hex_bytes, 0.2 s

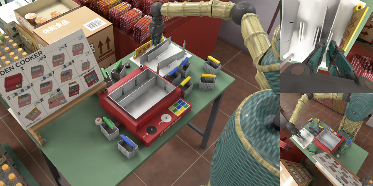R 102 1128 1440, 0 100 0, -71 0 70, 10. Base. Camera 1233, 0 75 66, 100 0 0

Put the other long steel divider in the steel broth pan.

8117FE889800800800E92800800800
